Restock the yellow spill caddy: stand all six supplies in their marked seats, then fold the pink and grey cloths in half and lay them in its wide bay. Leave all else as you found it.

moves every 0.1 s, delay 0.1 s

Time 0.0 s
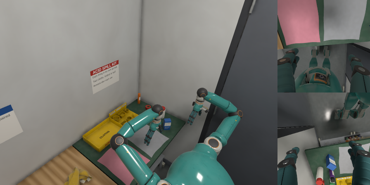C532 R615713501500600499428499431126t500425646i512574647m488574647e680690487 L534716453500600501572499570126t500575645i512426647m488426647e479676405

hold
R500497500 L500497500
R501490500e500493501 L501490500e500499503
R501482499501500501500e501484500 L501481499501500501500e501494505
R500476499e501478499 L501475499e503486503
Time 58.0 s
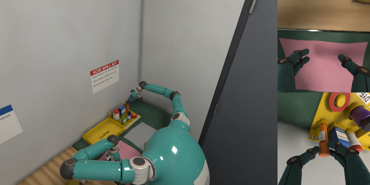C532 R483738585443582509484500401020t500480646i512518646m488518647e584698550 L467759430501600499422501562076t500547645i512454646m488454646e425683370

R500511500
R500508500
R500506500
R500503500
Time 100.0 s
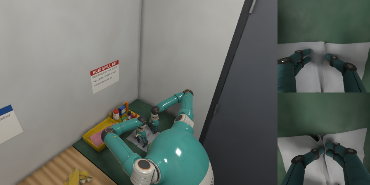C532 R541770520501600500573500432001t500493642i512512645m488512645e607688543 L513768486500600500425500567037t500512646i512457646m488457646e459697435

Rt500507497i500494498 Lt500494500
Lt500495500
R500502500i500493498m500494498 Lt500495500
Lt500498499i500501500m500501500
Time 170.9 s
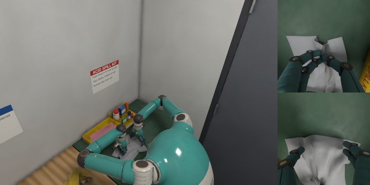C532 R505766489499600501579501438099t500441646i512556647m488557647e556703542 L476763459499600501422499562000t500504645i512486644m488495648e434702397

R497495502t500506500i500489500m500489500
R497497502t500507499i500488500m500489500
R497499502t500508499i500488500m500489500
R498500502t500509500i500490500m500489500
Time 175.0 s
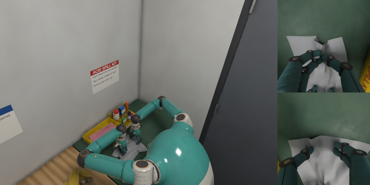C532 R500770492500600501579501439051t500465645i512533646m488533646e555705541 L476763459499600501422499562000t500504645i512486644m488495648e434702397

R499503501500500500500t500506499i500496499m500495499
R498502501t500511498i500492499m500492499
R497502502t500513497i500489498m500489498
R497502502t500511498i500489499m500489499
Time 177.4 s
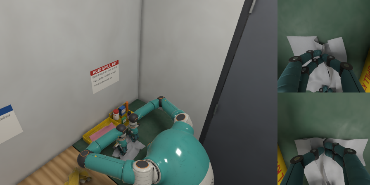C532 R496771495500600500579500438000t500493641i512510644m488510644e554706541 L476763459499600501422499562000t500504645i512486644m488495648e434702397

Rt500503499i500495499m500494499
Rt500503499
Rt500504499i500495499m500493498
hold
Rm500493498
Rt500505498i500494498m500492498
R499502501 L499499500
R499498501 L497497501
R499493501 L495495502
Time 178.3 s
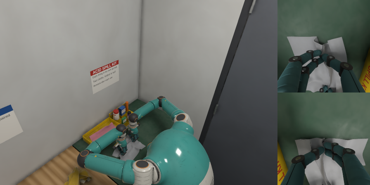C532 R496770495500600500579500438000t500494642i512508644m488509645e554705541 L476763459499600501422499562000t500504645i512486644m488495648e434702397

R500487501m500494498 L493493502
R500484500t500506498i500495498 L493491502
R501484500m500494498 L493491502
R501485500 L494493502
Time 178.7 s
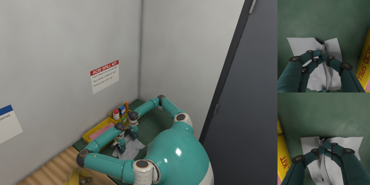C532 R496765495500600500579500438000t500494642i512507644m488507645e554703541 L473759460499600501422499562000t500504645i512486644m488495648e433700396

R500487500i500494498 L494494502
R500491500t500506497m500493497 L495495501
R500496500
R500499500i500493498
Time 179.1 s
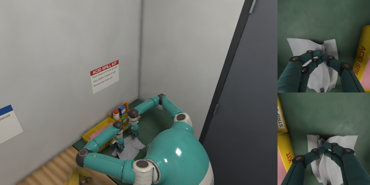C532 R496760496500600500578500438000t500494643i512507645m488507645e554700542 L471757460499600501422499562000t500504645i512486644m488495648e433698395

hold
Rt500507497
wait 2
R500493500m500493497 L500493501
R500485500 L499486501
R499477500 L498477500
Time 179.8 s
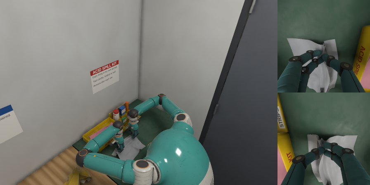C532 R496759496500600500578500438000t500494643i512507645m488507645e554699542 L471756460499600501422499562000t500504645i512486644m488495648e433698395

R499471500 L498472499499500499500
R498468500 L497469500
R497468500500500499500 L496469501
R496469499 L494469500
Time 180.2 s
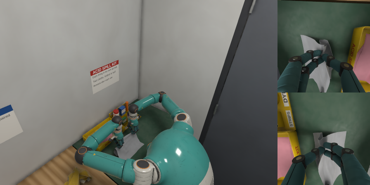C532 R495747495500600500578500438000t500494643i512507645m488507645e553693542 L470744460500600500422500562000t500504645i512486644m488495648e433691395

R495469498 L492469500
R495469498 L491469500
R494470499 L491470500
R495476499 L493476500
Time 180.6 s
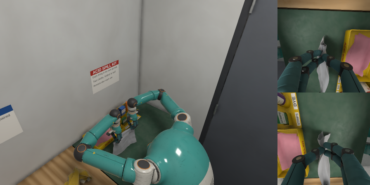C532 R493733495500600500578499438000t500494643i512507645m488507645e550687540 L467731460500600500422500562000t500504645i512486644m488495648e433684394

R497483499 L495484499
R498491499 L497491500
hold
hold
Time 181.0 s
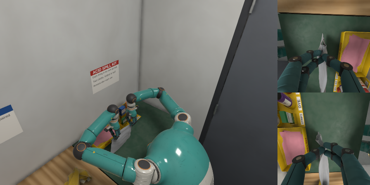C532 R492725494500600500578499438000t500494643i512507645m488506645e548683539 L465723460500600500422500562000t500504645i512486644m488495648e433680394

hold
L500500500
hold
hold
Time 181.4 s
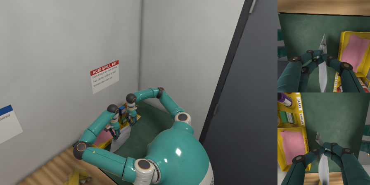C532 R492725494501600500578499438000t500494643i512507645m488506645e548683539 L465723460500600500422500562000t500504645i512486644m488495648e433680394

hold
hold
hold
hold
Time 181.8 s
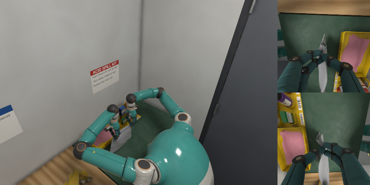C532 R492725494501600500578499438000t500494643i512507645m488506645e548683539 L465723460500600500422500562000t500504645i512486644m488495648e433680394

hold
hold
hold
hold
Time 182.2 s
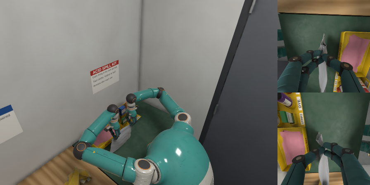C532 R492725494501600500578499438000t500494643i512507645m488506645e548683539 L465723460500600500422500562000t500504645i512486644m488495648e433680394

hold
hold
hold
hold
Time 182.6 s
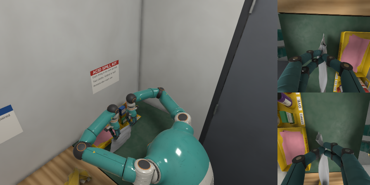C532 R492725494501600500578499438000t500494643i512507645m488506645e548683539 L465723460500600500422500562000t500504645i512486644m488495648e433680394

hold
hold
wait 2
R496504503501500501500 L496504503501500501500
R491508507502500503500 L491508507502499502500
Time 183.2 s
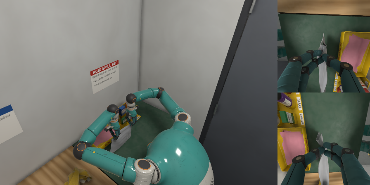C532 R492725494501600500578499438000t500494643i512507645m488506645e548683539 L465723460500600500422500562000t500504645i512486644m488495648e433680394

R483515513503500505500e500504500 L482516514503499504500
R475521519504500506500 L475521520504500506500
R470524522505500507500 L471524522505500506500
R469524523505500507500 L470525523505500506500
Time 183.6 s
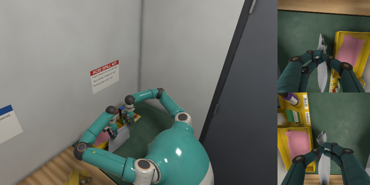C532 R485731500494600504578507438000t500494643i512507645m488507645e548685539 L458729466494600504422493562000t500504645i512486644m488495648e433683395

R468523524505500507500 L469524524505500507500
R468523524505500507500 L470524524505500507500
R470522522505500507500 L472523521505500507500
R472522520505500507500 L474522520505501507500t500488494
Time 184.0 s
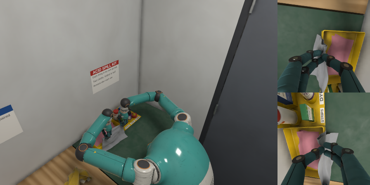C532 R471742511485598512577519439000t500494643i512507645m488507645e545691538 L444740476485598511422482560000t500504645i512486644m488495648e433689398

R474522519505500507500 L475522518506501507500
R475521519505500507500 L477521518506500506500
R475521518504500507500 L477522517505500506500
R476521517504500506500 L478521517505500506500
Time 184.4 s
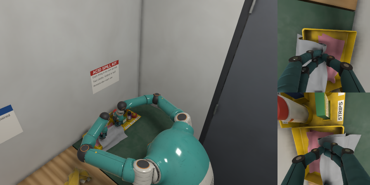C532 R460751520476595519575531441000t500494643i512507645m488507645e542696536 L433749485476595519425470559000t500504645i512486644m488495648e434694400

R478519516504500505500 L480519516504500506500
R481515514503500505500 L482515514503500505500e503505508
R483511513502501504500 L484511513503500503500
R484510512502500502500 L485509511502500502500
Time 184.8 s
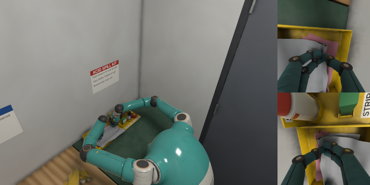C532 R450759528469592524572539443000t500494643i512507645m488507645e539701534 L424757492469592524428461557000t500504645i512486644m488495648e436698404

R484508512502500502500e491501494 L486509511502500502500
R485509511501500502500 L486510511
R487507510501500502500 L487508510501500502500
R489506508 L490505508
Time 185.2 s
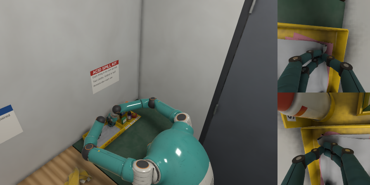C532 R443764533467590527571543444000t500494643i512507645m488507645e535703532 L418762497467591526429458556000t500504645i512486644m488495648e438701407

R494504505501500501500 L494503504501500501500
hold
hold
hold
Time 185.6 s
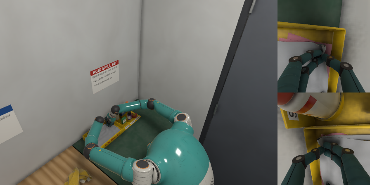C532 R440765535465590528570544445000t500494643i512507645m488507645e533704530 L415763499465590527429456556000t500504645i512486644m488495648e439702409

Lm500515493
Rt500503499i500497499m500497499 Lt500495497i500500501m500509495
R500499500t500495501i500505500m500505500 Lt500506499i500498502m500497497
Rt500489502i500510501m500510501 Lt500514500i500497502m500490498
Rt500488502i500510501m500510501 Lt500515502i500497502m500488499
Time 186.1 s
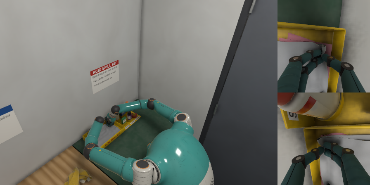C532 R440765535465590528570544445000t500492643i512509645m488509645e533704530 L415763499465590527429456555000t500506644i512485645m488493647e439702409

hold
Rt500497501 Lt500504501m500495501
Rm500501500 Lt500501500m500499500
L499499501
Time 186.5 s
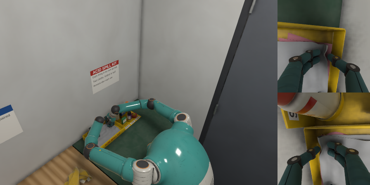C532 R440765535465590528570544445018t500482645i512517646m488517646e533704530 L415763499465590527429456555018t500518646i512483647m488483647e439702409

R497498501 L495498504
R496495503 L491495508
R496488503 L492487507
R498481502 L495480504
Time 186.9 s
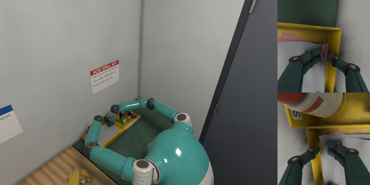C532 R439763536465590528571544445018t500482646i512517646m488517646e533704530 L412762501465590527429456555018t500518645i512483647m488483646e440702411

R500479500 L498479501
R501483499 L500483500
R501490500 L501490500
hold
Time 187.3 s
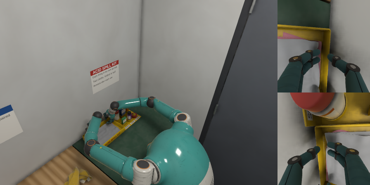C532 R439755536465590528570545445018t500482646i512517646m488517646e533700530 L412753502465590527429456555018t500518645i512483647m488483646e440698412

hold
hold
R503495498499500498500t500491500i500508500m500508500 L500493500
R507491495497500496500t500483500i500517500m500517500 L501486499
R511486492495500494500t500477500i500524500m500524500 L506478495499500499500
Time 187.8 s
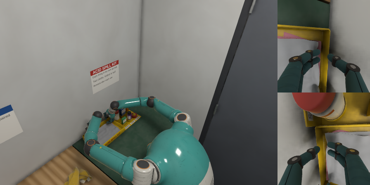C532 R440755536466590527571543444022t500480646i512519646m488519646e533699530 L412752502465590527429456556018t500518645i512483647m488483646e439697411

R514484490494500493500t500474500i500527500m500527500 L512475490498500497500t500504500i500496500m500496500
R516486490495500493500 L522474483497500496500t500513500i500487500m500487500
R518493491495500493500 L529476476496500494500t500520500i500480500m500479500
R519497492495500493500 L533477473495500494500t500525500i500475500m500475500
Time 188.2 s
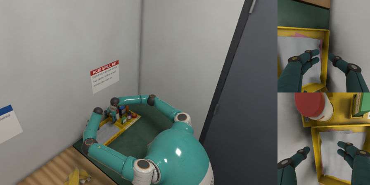C532 R445749532475595520574532441078t500452646i512547647m488547647e533695531 L417742497468592525428460557027t500523646i512479647m488479647e438691408

R519500493496500494500 L533477473495500494500t500519500i500480500m500480500
R519501493496500494500 L534478474495500493500
R519501494496500494500 L534478474495500493500
R519501494496500494500 L534477473495500493500
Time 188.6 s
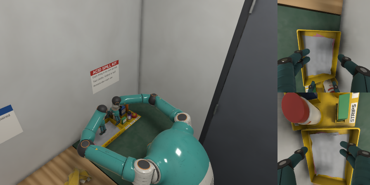C532 R454748528483598514577522439085t500448646i512551647m488551647e536694533 L431732486476595519425470559076t500547646i512454647m488454647e435685401

R519502493496500494500 L533477474495500493500
R519502493495500494500 L531478475495500494500
R519502494495500495500 L528480477495500494500
R518501494496500495500 L521486484496500495500e501489497
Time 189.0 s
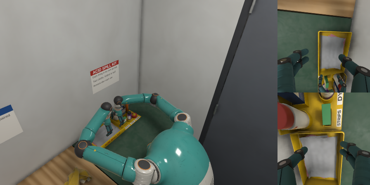C532 R462749525492599507578511438085t500448646i512551647m488551646e539694535 L446722474485598512423480561079t500549646i512452647m488452647e434680396

R518501494496500494500 L514491490
R517504494496500495500 L506496495
R514509495497500496500 L502500499499500499500
R509512497498500497500
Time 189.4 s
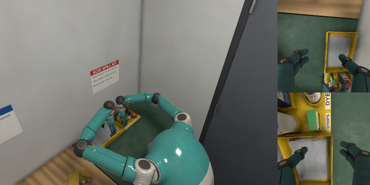C532 R470750522499600501578501438085t500448646i512551647m488551646e543695537 L452718469489599509423485562079t500549646i512452647m488452647e434677395

R504514499
R501516500
R500516500
R499516500
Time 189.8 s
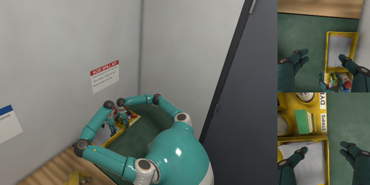C532 R473756521502600499578498438085t500448646i512551647m488551646e544698537 L452718469489599508422487562079t500549646i512452647m488452647e434677395

R499516500
R500515500
R500512499
R500507499
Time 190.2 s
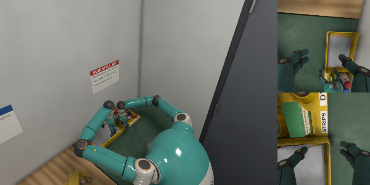C532 R473762521502600499578498438085t500448646i512551647m488551646e544701537 L452718469489599508422487562079t500549646i512452647m488452647e434677395

hold
hold
hold
R500504501
R501507501
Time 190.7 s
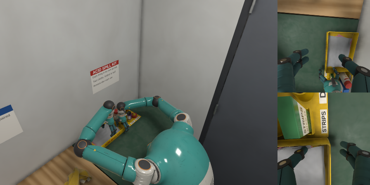C532 R473764521501600499578498438085t500448646i512551647m488551646e544702537 L452718469489599508422487562079t500549646i512452647m488452647e434677395

R501507501
hold
R500502500
hold
